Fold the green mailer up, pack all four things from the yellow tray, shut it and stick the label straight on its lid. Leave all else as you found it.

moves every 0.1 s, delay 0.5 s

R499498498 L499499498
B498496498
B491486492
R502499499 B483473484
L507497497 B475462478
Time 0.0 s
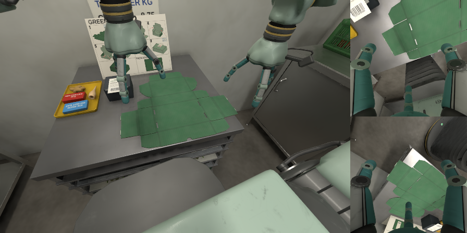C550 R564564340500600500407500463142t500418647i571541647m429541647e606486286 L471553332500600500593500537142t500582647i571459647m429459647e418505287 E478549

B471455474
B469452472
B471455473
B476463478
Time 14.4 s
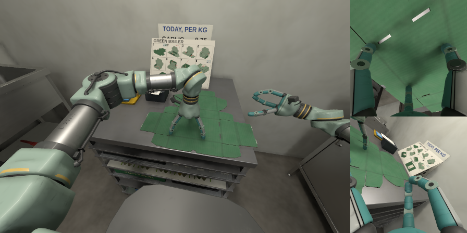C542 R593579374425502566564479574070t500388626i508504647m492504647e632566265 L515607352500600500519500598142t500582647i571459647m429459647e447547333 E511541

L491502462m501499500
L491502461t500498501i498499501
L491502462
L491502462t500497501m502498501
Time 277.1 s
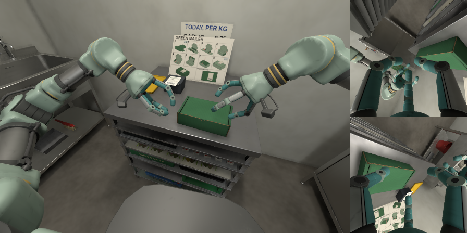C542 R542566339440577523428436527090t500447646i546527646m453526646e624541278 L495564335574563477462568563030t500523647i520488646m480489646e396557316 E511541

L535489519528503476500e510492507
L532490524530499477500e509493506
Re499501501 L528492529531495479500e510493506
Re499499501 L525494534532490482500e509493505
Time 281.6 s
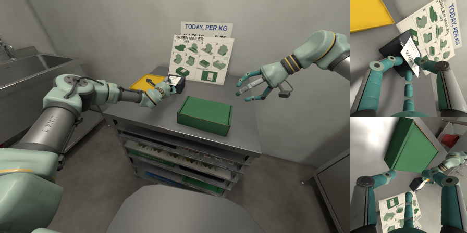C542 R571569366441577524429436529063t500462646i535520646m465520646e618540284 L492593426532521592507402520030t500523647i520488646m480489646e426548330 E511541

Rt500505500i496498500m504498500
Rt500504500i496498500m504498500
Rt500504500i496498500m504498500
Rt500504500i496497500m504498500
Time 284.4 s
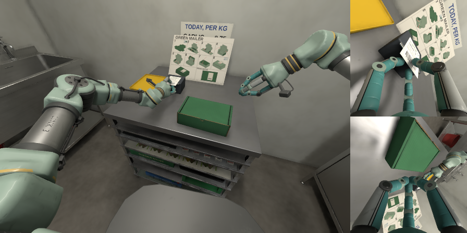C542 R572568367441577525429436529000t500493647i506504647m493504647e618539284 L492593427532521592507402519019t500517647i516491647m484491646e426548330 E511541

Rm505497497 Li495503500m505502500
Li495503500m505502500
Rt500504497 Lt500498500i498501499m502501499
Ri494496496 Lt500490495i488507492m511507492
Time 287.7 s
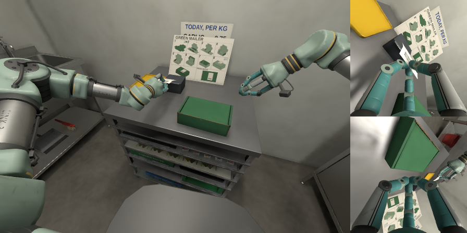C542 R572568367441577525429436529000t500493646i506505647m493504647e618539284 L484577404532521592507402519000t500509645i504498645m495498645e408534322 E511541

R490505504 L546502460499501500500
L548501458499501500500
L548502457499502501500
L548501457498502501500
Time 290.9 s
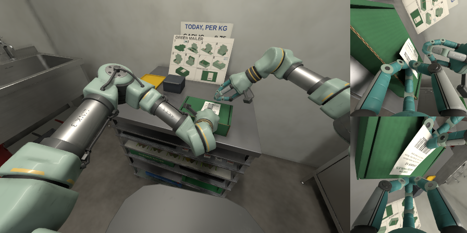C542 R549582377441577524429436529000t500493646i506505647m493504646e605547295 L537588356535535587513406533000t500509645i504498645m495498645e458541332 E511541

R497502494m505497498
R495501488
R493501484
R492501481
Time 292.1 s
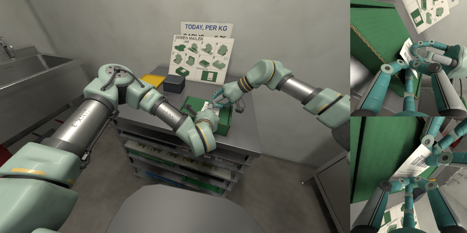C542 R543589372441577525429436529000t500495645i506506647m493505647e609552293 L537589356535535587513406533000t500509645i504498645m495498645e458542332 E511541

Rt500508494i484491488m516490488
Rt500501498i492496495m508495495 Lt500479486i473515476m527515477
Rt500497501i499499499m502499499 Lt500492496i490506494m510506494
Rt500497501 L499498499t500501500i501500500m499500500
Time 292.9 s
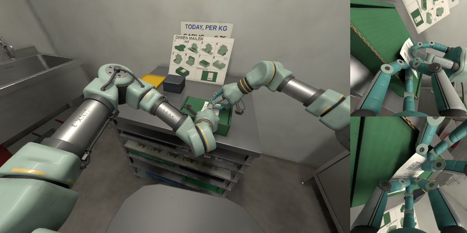C542 R543589370441577525429436529000t500496643i506506646m494506646e610552292 L537589355535536587513407533000t500509645i505498645m495498645e458542332 E511541

Rt500495503i498498500m502498500 Lt500508501i514492501m490494501
Rt500491503i500499500 Lt500505502i512493502m489493502
Rt500503497i487493490m515491489 Li509494502m489495502
Rt500515490i474485477m528484475 Li506495503m489495503
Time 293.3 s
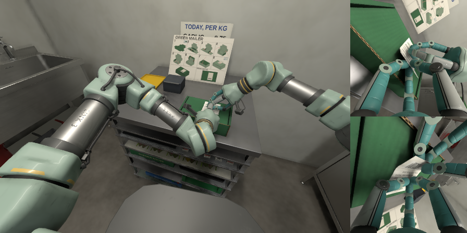C542 R542589369441577525429436529002t500493643i508507647m493507647e609552292 L537589356535535587513406533003t500512645i506497645m492496645e458542332 E511541

Rt500524482i467482464m535481462 Li505495502m489495502
Rt500518488i473487475m529485473 L500501497i503495502m492496502
Rt500511493i480491484m522489481 L499501497
Rt500504497i488494491m514493489 L498501495i500495502m497496502
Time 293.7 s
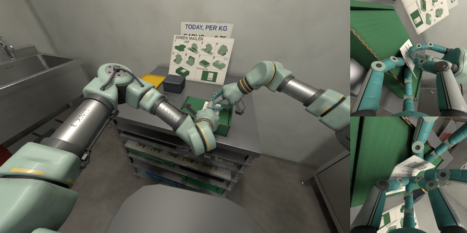C542 R542589369441577525429436529002t500492644i508506647m494505648e610552292 L537588356534535587513406532021t500520646i517492645m487491645e458541332 E511541

Rt500498500i496499497m506497495 L495501488499500500500i499496501m499496501
Rt500493503i502502501m500501500 L492502480i498496501m500497501
Ri502502501 L490502474498500500500i497496500m502497501
L487501473498500501500m503497500
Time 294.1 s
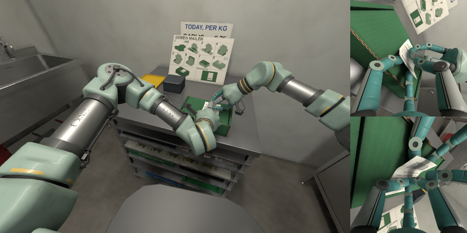C542 R543590369441577525429436529000t500494641i505503644m496502645e610552293 L537588356535535587513406532029t500520647i521490647m478490647e458541332 E511541

Rt500507496i487493490m514492489 L478492479i498495500m503496500
R499501498t500518489i474486477m526484475 L468480490i499500500m503497500
R496501492t500523483i470483468m531482466 L459473503i500503499m503498499
R493499485t500517489i476488479m525486476 L454472512i500504499m502502499
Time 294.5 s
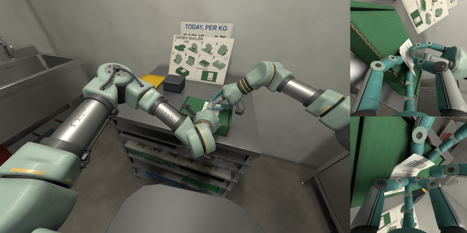C542 R542589369441577525429436529000t500491642i508504645m494504645e610552292 L536587353535535587513406533029t500520647i520490648m477490647e458541332 E511541

R491499479t500510493i483491487m518489484 L452474518m501503499
R490499477t500504498i491495494m511493492 L452475520
R490500477t500498501i498500500m503497498 L453476521
R490500477t500493503i504503503m497501502 L453476522
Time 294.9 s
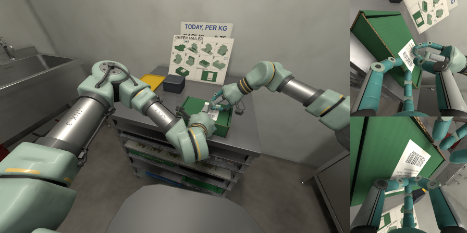C542 R542590369441577525429436529000t500493641i506502642m496502643e609552292 L529585347535537586514407534028t500520647i518486648m481486648e455539332 E511541

R490500476m497501501 L453476522e434489478
R491499477t500499500i497498498m504497497 L455477521
R495492481t500512493i481489484m520488483 L467483514
R500484488t500522485i469482470m530482469
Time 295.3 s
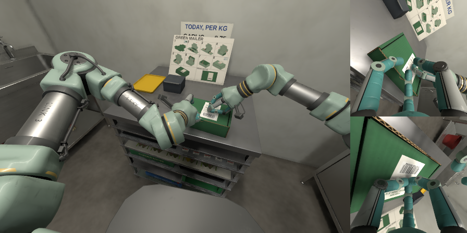C542 R540590363441577525429436529000t500492641i507502642m495502644e613553290 L514577353534537586514407534026t500520647i518490647m482489647e436533330 E511541

R502482494t500520486i473485474m527484472
Rt500513491i480489484m521488482
Rt500507495i487493491m514493489
Rt500501499i495497497m507497496
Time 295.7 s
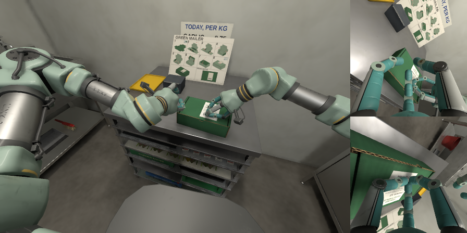C542 R537589357441577525429436529000t500490642i508503643m494502644e616553288 L500570360534537586514407534026t500520647i518490647m482489647e416529324 E511541

Rt500495502i502502502m499502501
Rt500494503i504503503m497503503
hold
Rt500504498i495497496m506497496
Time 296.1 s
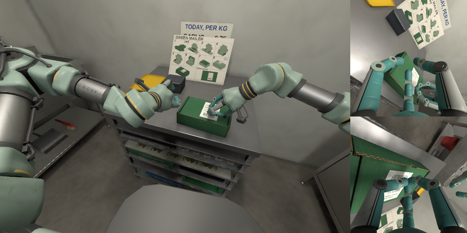C542 R538585355441577525429436529000t500492641i506501641m495501642e617551286 L497568362535537586514407534026t500520647i518490647m482489647e409529321 E511541

Rt500518490i479488483m522488482
Rt500528482i468482469m532482467
Rt500521487i474486476m527485474
Rt500514492i480490485m520489483
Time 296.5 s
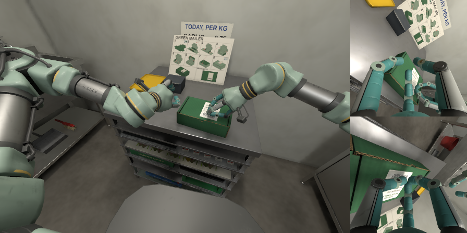C542 R538585355441577525429436529004t500486643i509503644m493503645e617551286 L497568362534537586514407534026t500520647i518490647m482489647e410529321 E511541

Rt500507496i487494492m513492490
Rt500501499i495498497m506496496
Rt500495502i503502502m498501502
Rt500495502i504503503m496501502
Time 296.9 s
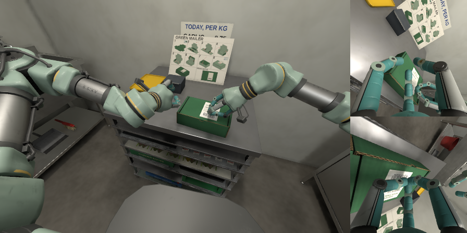C542 R538585355441577525429436529000t500492641i506500641m496501642e617551286 L497568362534537586514407534026t500520647i518490647m482489647e410529321 E511541

hold
Rt500509496i489494493m511493492
Rt500521488i474486479m526486478
Rt500526482i469483469m531483468
Rt500521486i474486476m527485475
Rt500514491i481490484m520489483
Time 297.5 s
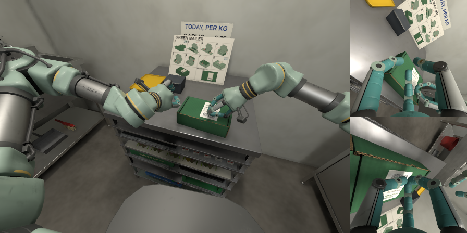C542 R538585355441577525429436529003t500487643i509502643m494502644e617551286 L497568362534537586514407534026t500520647i518490647m482489647e410529321 E511541

Rt500508495i488494491m514493490
Rt500502498i495498497m506497496
Rt500496502i503502502m498501502
Rt500495502i504502503m497502503
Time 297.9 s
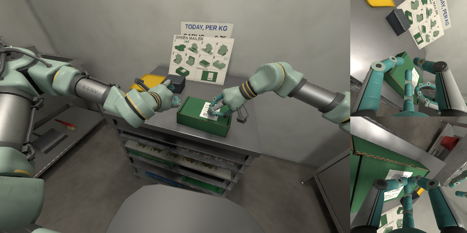C542 R538585355441577525429436529000t500491642i506500641m496500642e617551286 L497568362534537586514407534026t500520647i518490647m482489647e410529321 E511541

Ri503502502m497502502
Rt500503499i496498498m504498498
Rt500516492i480490486m520489485
Rt500527483i469484472m531483470
hold
Rt500517489i478489482m523488480
Rt500510494i485493489m516491488
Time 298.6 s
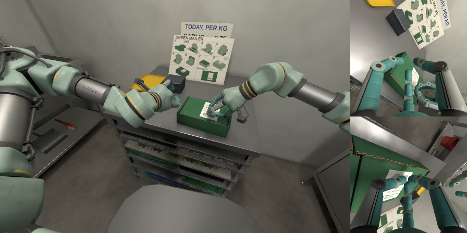C542 R538585355441577525429436529005t500486644i510502644m493502645e617551286 L497568362534537586514407534026t500520647i518490647m482489647e410529321 E511541

Rt500504497i492497495m508495494
Rt500497501i500501501m500499500
Rt500495501i503502502m497501501
Ri503502502
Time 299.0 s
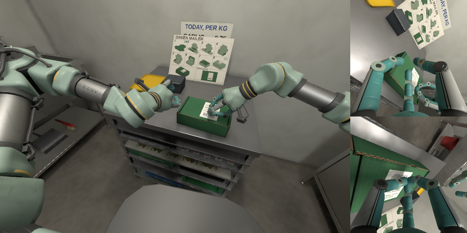C542 R538585355441577525429436529000t500491643i506500642m496501643e617551286 L497568362534537586514407534026t500520647i518490647m482489647e410529321 E511541

Rt500502499i497499498m503498498
Rt500516492i481490486m519490486
Rt500526484i470484472m530483471
hold
Rt500517489i478489482m522488480
Rt500510493i485493489m516492488
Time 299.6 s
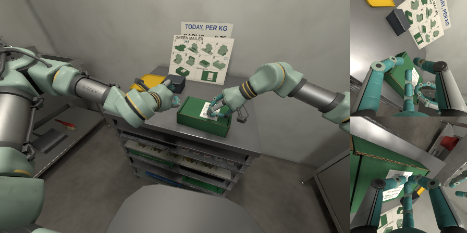C542 R538585355441577525429436529004t500486644i509501644m493501644e617551286 L497568362534537586514407534026t500520647i518490647m482489647e410529321 E511541

Rt500504497i493497495m508496494
Rt500498501i501501501m500500501
Rt500496502i504503502m497502502
Ri503502502
hold
Rt500512494i485492490m515492489
Rt500524486i472485476m528484475
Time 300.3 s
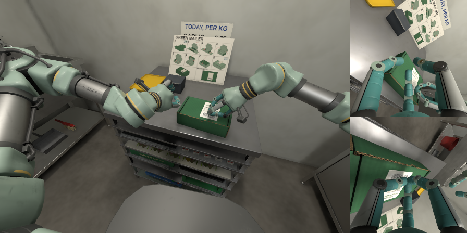C542 R538585355441577525429436529000t500490642i507499642m496500643e617551286 L497568362534537586514407534026t500520647i518490647m482489647e410529321 E511541

Rt500526482i469484470m531483469
Rt500519487i476488479m524487478
Rt500512492i483492487m517490486
Rt500506496i490496494m510494493
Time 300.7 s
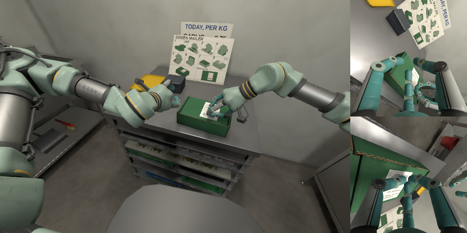C542 R538585355441577525429436529004t500486644i510502644m493502644e617551286 L497568362534537586514407534026t500520647i518490647m482489647e410529321 E511541

Rt500499500i498500499m502498499
Rt500495501i503503502m496501502
Ri503503502
Rt500499500i501501500m499500500
Rt500513493i484492489m516491488
Rt500525485i471485475m529485474
Rt500525483i470485472m530484470
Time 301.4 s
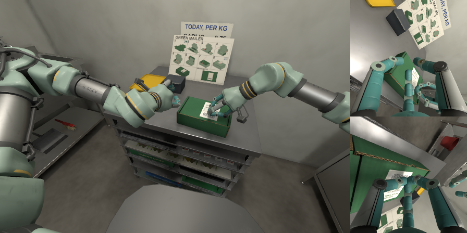C542 R538585355441577525429436529000t500489643i507499642m496500643e617551286 L497568362534537586514407534026t500520647i518490647m482489647e410529321 E511541

Rt500518489i477489481m523487479
Rt500511494i484492489m516491487
Rt500505497i492496495m509495494
Rt500499500i499500500m501499499
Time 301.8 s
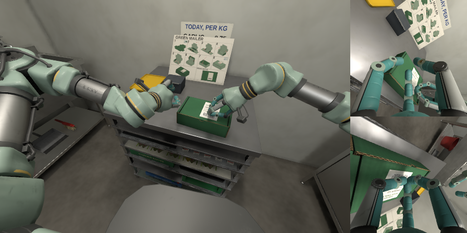C542 R538585355441577525429436529000t500489642i507499642m495500642e617551286 L497568362534537586514407534026t500520647i518490647m482489647e410529321 E511541

Rt500495502i504503503m497501502
Ri504502502
Rt500499500i501501500m500500501
Rt500514493i484492488m516491488
Rt500525485i471485475m529485474
Rt500526482i470484471m530484468
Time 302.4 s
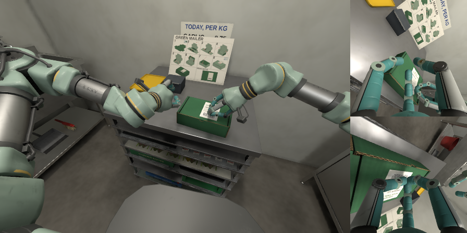C542 R538585355441577525429436529001t500488643i507500642m494500643e617551286 L497568362534537586514407534026t500520647i518490647m482489647e410529321 E511541

Rt500519488i476488480m525487477
Rt500512492i483491487m518490485
Rt500506496i490495494m511494492
Rt500500499i498499499m503498498
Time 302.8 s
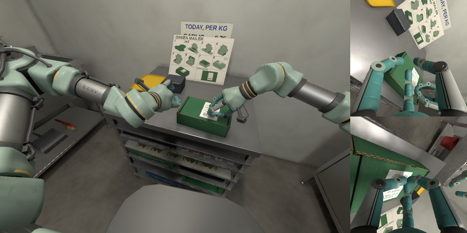C542 R538585355441577525429436529000t500489643i507499641m495500643e617551286 L497568362534537586514407534026t500520647i518490647m482489647e410529321 E511541

Rt500495502i504503503m497502502
Rm497502502
Rt500498501
Rt500510496i488494493m512494492
Rt500522487i474487479m526486478
Rt500527482i469483469m531483468
Rt500520486i475487477m526486476
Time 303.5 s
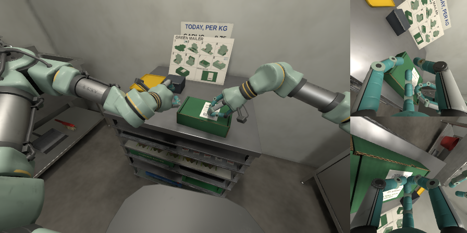C542 R538585355441577525429436529003t500486644i508500643m494501644e617551286 L497568362534537586514407534026t500520647i518490647m482489647e410529321 E511541

Rt500513492i482491486m519490485
Rt500507496i489495493m511493492
Rt500501499i497499498m504497497
Rt500495502i504503502m497501502
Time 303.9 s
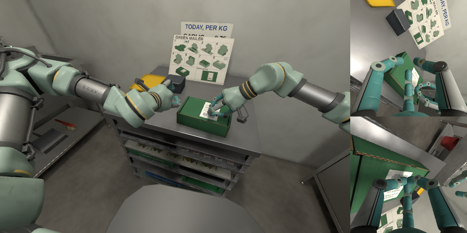C542 R538585355441577525429436529000t500490643i506499642m496500642e617551286 L497568362534537586514407534026t500520647i518490647m482489647e410529321 E511541

Rm497501502
hold
Rt500510495i488494493m512494492
Rt500522487i474486479m526486477
Rt500527482i469483470m531483468
Rt500520487i475487478m526486476
Rt500514491i482491486m519490484
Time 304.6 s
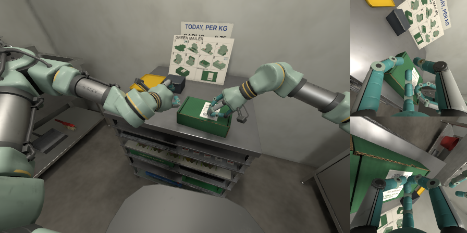C542 R538585355441577525429436529004t500486644i509501643m493501644e617551286 L497568362534537586514407534026t500520647i518490647m482489647e410529321 E511541

Rt500507496i489495493m512495492
Rt500501499i497499498m504499497
Rt500496502i504503503m497502502
Rt500496501
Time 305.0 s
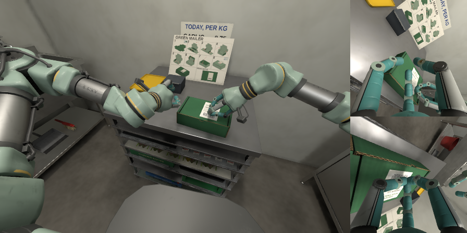C542 R538585355441577525429436529000t500490643i506499641m496499642e617551286 L497568362534537586514407534026t500520647i518490647m482489647e410529321 E511541

hold
Rt500509495i488494492m512494492
Rt500522488i474486478m526486478
Rt500527482i469483469m531483468
Rt500520487i475487477m526486476
Rt500513492i482491486m519490485
Rt500507496i489495492m512494492
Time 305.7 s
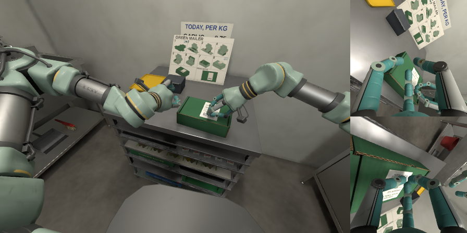C542 R538585355441577525429436529005t500485644i510502644m493501644e617551286 L497568362534537586514407534026t500520647i518490647m482489647e410529321 E511541

R505494495t500504497i493496494m508496494 L498498499t500507500i505497500m495497500
R517484487500502500500t500493501i505502500m496503500 L495497500t500513500i510494500m490494500
R530474480500503500500t500479503i521511504m478513504 L491496500
R540468476t500473503i528516504m471518504 L489495499
R545466476t500480503i522515504 L488495499m497499500
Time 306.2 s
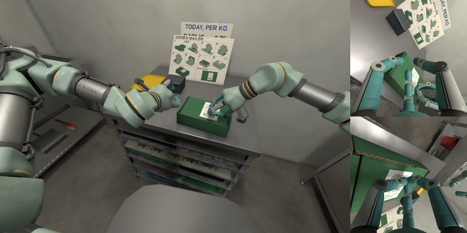C542 R538585355441577525429436529000t500490642i506499642m496500643e617551286 L497568362534537586514407534026t500520647i518490647m482489647e410529321 E511541

R547466476t500492501i511509501m488508501 L488495500
R548466478i502504500 L488495501
R548467478t500502500i499501500m501500500 L488494500
R543471480i498500500 L489495500
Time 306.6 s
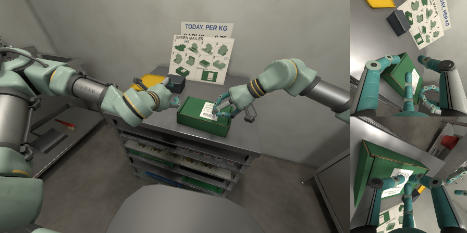C542 R544580351441577526430436531022t500477645i517505644m485506645e621549283 L495568362534537586514407534047t500532647i527485647m473484647e408529320 E511541

R529480486t500502500i498500500 L492496499
R514489492i498500500m502500500
R504495497500500500500t500501500
Rm501499500
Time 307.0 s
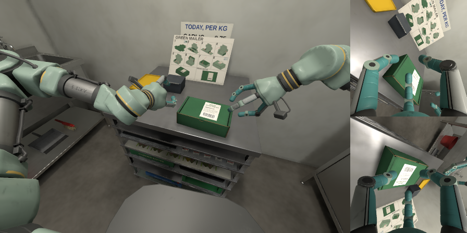C542 R559570344442577526430436531057t500463646i533516646m468518647e629544272 L491567363534537586514407534050t500533647i528484647m471484647e403529318 E511541

Rt500501500i499500500m501499500
hold
Ri498500500m501500500
hold
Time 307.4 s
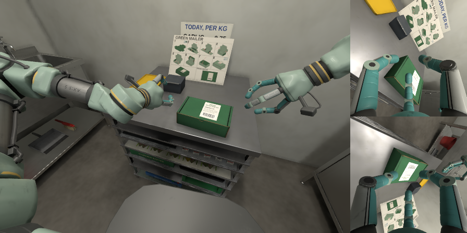C542 R568564340441577526430436531054t500465646i531516646m470517647e633541265 L489566363534537586514407534050t500533647i528484647m471484647e400529316 E511541

hold
hold
hold
hold
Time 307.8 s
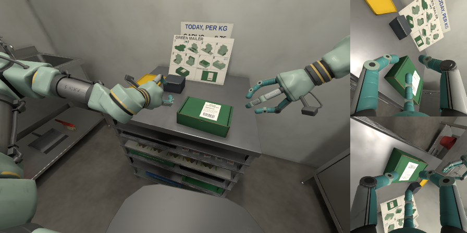C542 R568564340441577526430436531052t500466646i530516646m471517647e633541265 L489566363534537586514407534050t500533647i528484647m471484647e400529316 E511541

hold
hold
hold
hold
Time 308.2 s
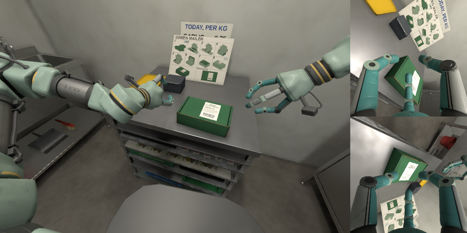C542 R568564340441577526430436531050t500467646i528516646m471517647e633541265 L489566363534537586514407534050t500533647i528484647m471484647e400529316 E511541

done
